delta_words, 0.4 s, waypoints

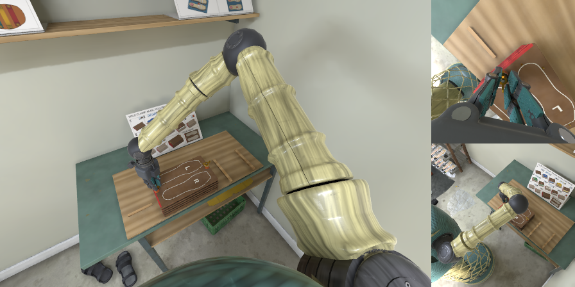R -284 692 478, -1 100 0, 44 0 90, 16. Base. Camera 844, 0 67 74, 100 0 0

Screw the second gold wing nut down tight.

R near 1 cw 26 close 1 B500500500
